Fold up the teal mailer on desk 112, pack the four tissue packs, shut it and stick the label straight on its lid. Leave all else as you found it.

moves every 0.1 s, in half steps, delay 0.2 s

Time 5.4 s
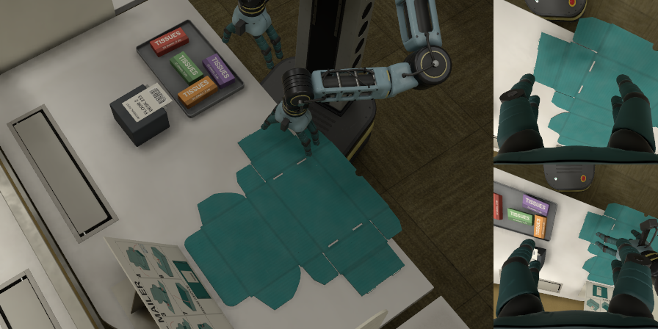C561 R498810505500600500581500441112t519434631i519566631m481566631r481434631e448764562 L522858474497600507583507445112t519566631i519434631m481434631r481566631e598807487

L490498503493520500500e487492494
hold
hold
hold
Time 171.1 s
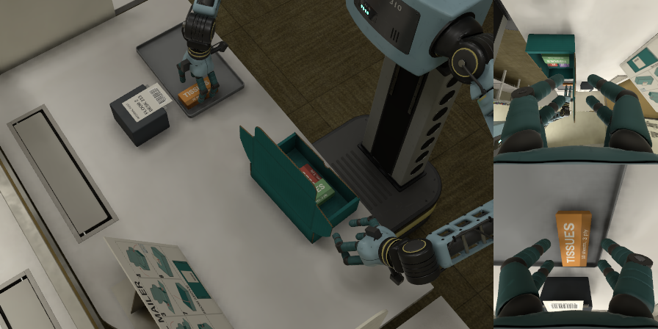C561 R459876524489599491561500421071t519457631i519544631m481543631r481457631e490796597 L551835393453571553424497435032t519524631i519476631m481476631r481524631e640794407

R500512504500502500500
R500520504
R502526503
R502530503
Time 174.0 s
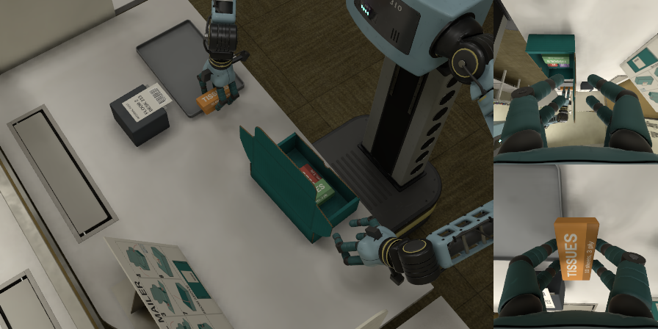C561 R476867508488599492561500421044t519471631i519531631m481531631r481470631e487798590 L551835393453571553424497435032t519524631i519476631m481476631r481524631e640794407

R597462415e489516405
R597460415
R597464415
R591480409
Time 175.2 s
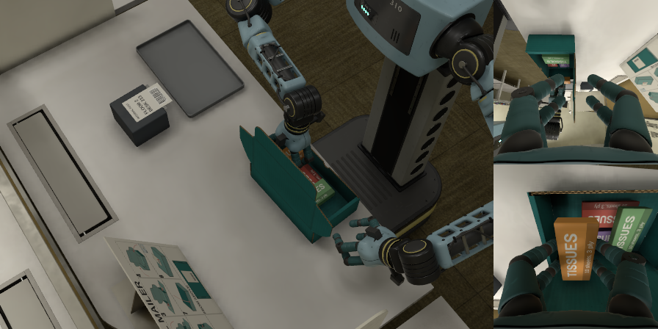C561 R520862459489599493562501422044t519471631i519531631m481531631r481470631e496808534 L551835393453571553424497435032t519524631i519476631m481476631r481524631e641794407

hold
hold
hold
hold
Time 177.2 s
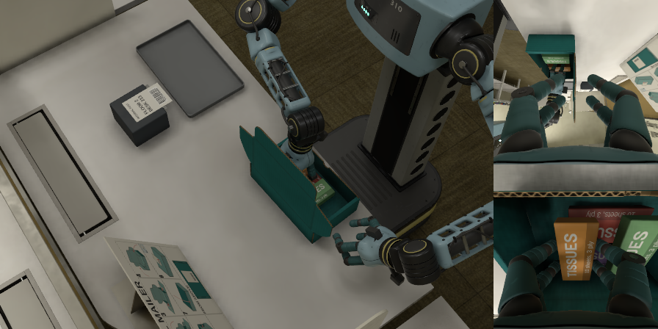C561 R523878455489599491563500422044t519471631i519531631m481531631r481470631e502813531 L551835393453570553424497435032t519524631i519476631m481476631r481524631e641794407

Rt500504499i500493499m500493499r500507499
R501498502t501500500i500500501m500499500r500499500
Rt500498500i500502500m500502500r500498500
R501496502t500496500i500504500m500504500r500496500
Rt499493500i500506500m500506500r500494500
R501488502i500506500r500494500
R499454503i500502500m500503500r500496500
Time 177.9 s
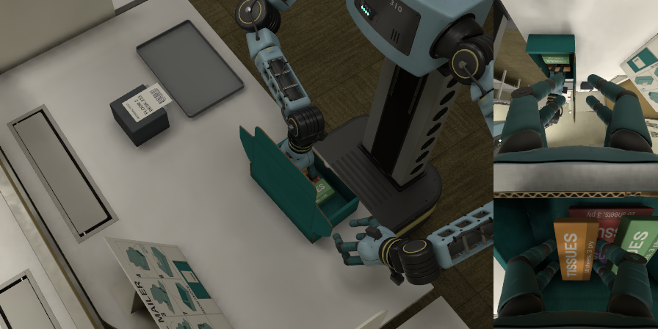C561 R523878455489599491563500422051t519467631i519534631m481534631r481467631e501813531 L551835393453570553424497435032t519524631i519476631m481476631r481524631e641794407

R499420503t500499500m500501500
R499426503
hold
hold
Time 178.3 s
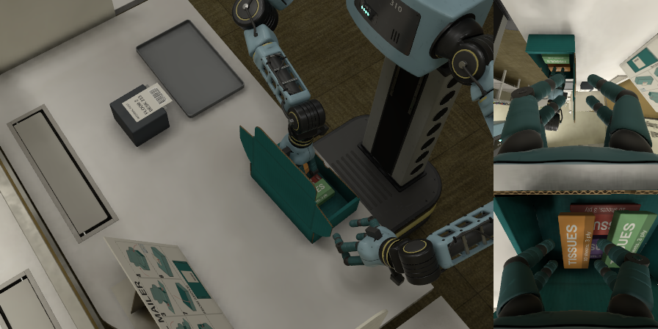C561 R523869455489599491563500422059t518463631i519538631m481537631r481463631e500811531 L551835393453570553424497435032t519524631i519476631m481476631r481524631e641794407

hold
hold
R474480535488478502500t500506500i500494500m500494500r500506500 L459494517500502500500
R447462569478458506500t500512500i500488500m500488500r500512500 L414490531500506500500t500496499i500506499m500505499r500495499
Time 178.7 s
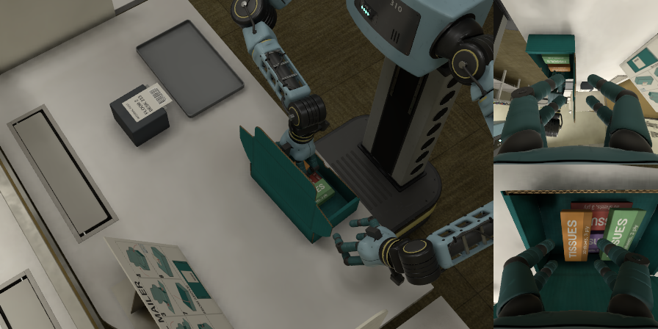C561 R523866455489599491563500422059t518463631i519538631m481537631r481463631e499809531 L551835393453570553424497435032t519524631i519476631m481476631r481524631e641794407

R426448595470442508500t500512500i500488500m500488500r500512500 L379486542500506500500t500500501i500500501m500499500r500501500
R420446601470438508500t500501500i500498500m500498500r500502500 L368484548500506500500t500497499i500505499m500505499r500495499
R413448593470436508500t500505499i500492498m500492498r500508498 L372486550498506501500t500501501i500499501m500499501r500501501
R408452580470436508500t500502500i500497499m500497499r500503499 L376488550498506501500i500499500
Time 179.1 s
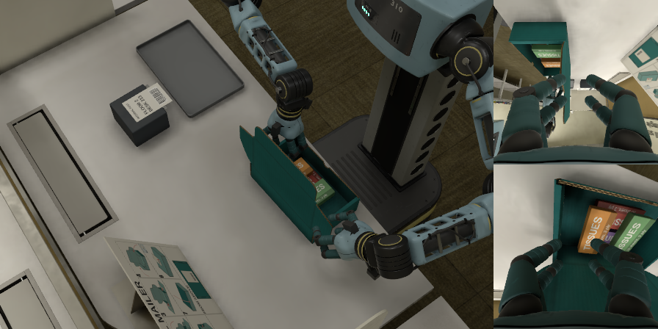C561 R514860465490596476580493440038t518474631i519528631m481527631r481473631e490807545 L536833398454570555422498438029t519523631i519478631m481478630r481523630e630801406

R396456568468434509500t500506499i500492498m500492498r500508498e491442657 L379490551498506501500
R388460562468436509500t500502501i500498501m500499501r500501501 L377492552498506501500
R381460558467436507500t500502500i500496500m500496500r500503500 L374494549498506501500
R379460555467436507500t500499501i500502501m500502501r500498501 L380496543498506501500t500500499
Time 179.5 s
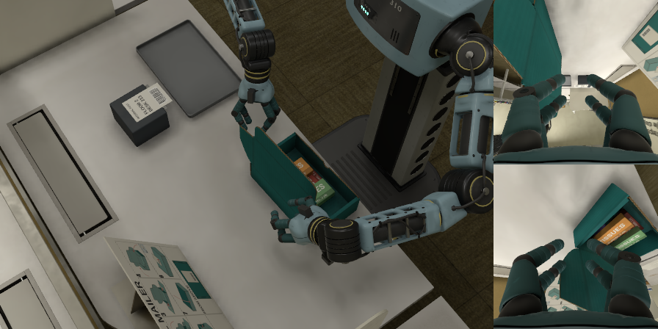C561 R497852479499590456597490477030t518477630i519523630m481522630r481478630e484799575 L515832406457570557419498441030t519523632i519477631m481478631r481523631e609806407

R378460553467436510500i500501500m500501500r500499500 L417496531
R379458551467438510500 L459498517
R381456550467438510500
R392456545468440509500
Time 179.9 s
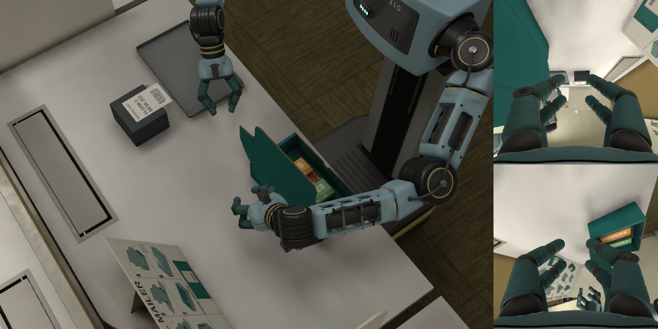C561 R476845488515580442598493517030t518477631i519523631m481523631r481477631e487791592 L496831413459571558417497444030t519523631i519477631m481477631r481523631e589803412

R427468530476456507500
R466484513
R493496504
hold
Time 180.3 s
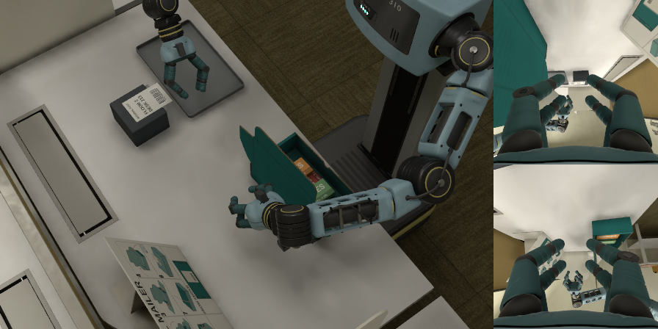C561 R459838495531571437588503547030t518476631i519523631m481523631r481477631e487792592 L495831413458571557417497444030t519523631i519477631m481477631r481523631e588803412

hold
hold
hold
R503498498
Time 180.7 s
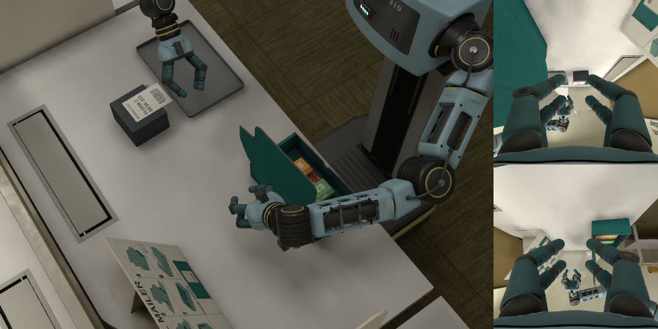C561 R458838495532571437588503548030t518476631i519523631m481523631r481477631e487792592 L495831413458571557417497444030t519523631i519477631m481477631r481523631e588803412

hold
hold
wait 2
B498504502
B491514509
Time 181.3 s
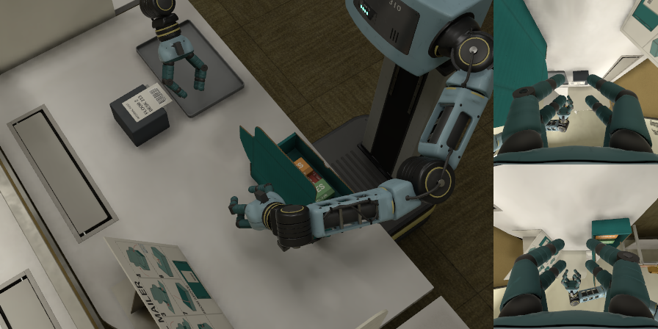C561 R459838495532571437588503548030t518476631i519523631m481523631r481477631e487792591 L495831413458571557417497444030t519523631i519477631m481477631r481523631e588803412

R506498499 B481527518
B474537525
B472541527
B474538525
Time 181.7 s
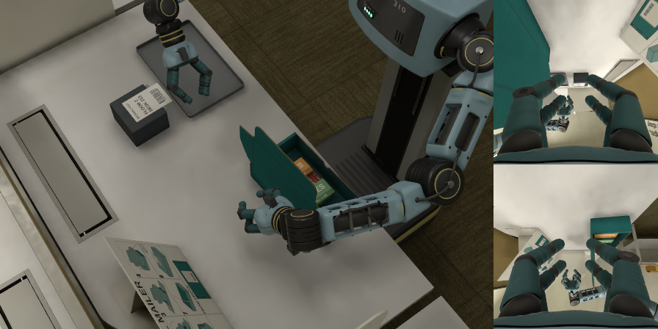C561 R464839489534570437586503550030t518476631i519523631m481523631r481477631e491792586 L503831408457571556419497442030t519523631i519477631m481477631r481523631e598803410

B479530519
B489516510
hold
hold
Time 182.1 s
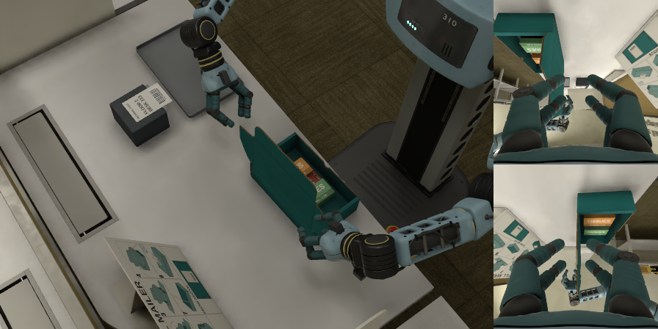C561 R487837473537571440583504556030t518476631i519523631m481523631r481477631e506792572 L531831395453570553423496436030t519523631i519477631m481477631r481523631e624803404

hold
hold
hold
hold
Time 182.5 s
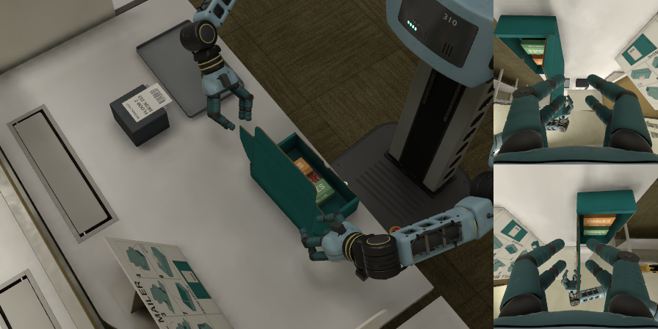C561 R488839472538570440582503557030t518476631i519523631m481523631r481477631e506793571 L532831395453571553423497436030t519523631i519477631m481477631r481523631e625803403

hold
hold
hold
hold
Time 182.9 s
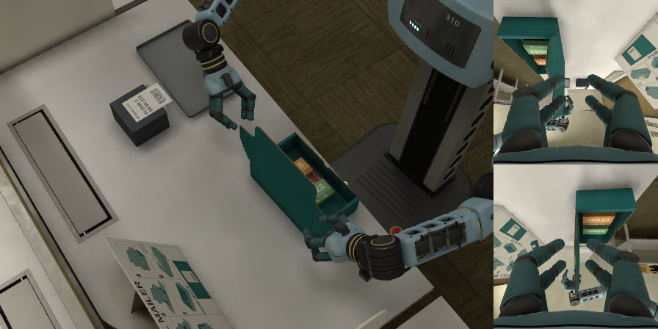C561 R489838472538571440582504557030t518476631i519523631m481523631r481477631e507792571 L534831394453571553424497436030t519523631i519477631m481477631r481523631e626803403

hold
L539508512
L567518524
L569532536
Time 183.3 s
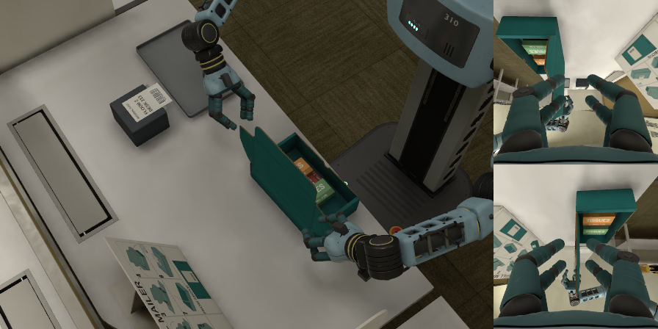C561 R489838472538571440582503557030t518476631i519523631m481523631r481477631e507792571 L534831394453571553424497436030t519523631i519477631m481477631r481523631e626803403

L549540541
L523534533
hold
hold
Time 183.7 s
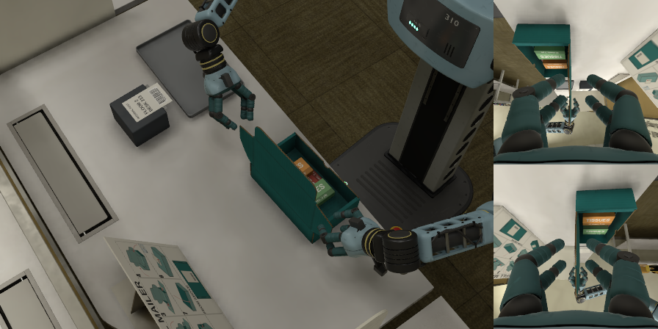C561 R489838472538571440582504557030t518476631i519523631m481523631r481477631e507792571 L543836399452571552424496435030t519523631i519477631m481477631r481523631e638809403

hold
hold
hold
hold
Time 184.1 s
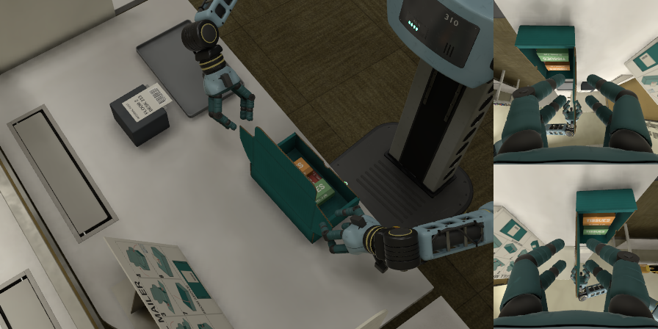C561 R489838472538571440582503557030t518476631i519523631m481523631r481477631e507792571 L544838401453571553424497436030t519523631i519477631m481477631r481523631e640810403

R513514486502500499500 L491514512500502500500
R523528471501498497500 L482530524502504499500
R528540461 L475542533
R529540463 L475542533
R520528475 L483528523
